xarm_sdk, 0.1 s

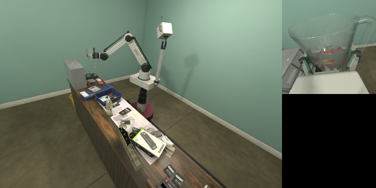R 448 -752 367, -15 -96 -22, -99 16 -1, 117. Base. Camera 1403 967 902, -69 -49 -53, -63 77 10
arm.set_servo_cartesian([447.5, -752.2, 367.1, -177.8, -77.3, -101.1])
arm.set_gripper_position(793)
base.move(0.0, 0.0, 0.0)

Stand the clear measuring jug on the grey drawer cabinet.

arm.set_servo_cartesian([506.0, -740.9, 402.1, -178.5, -77.7, -99.4])
arm.set_gripper_position(583)
base.move(0.1, 0.1, 0.0)
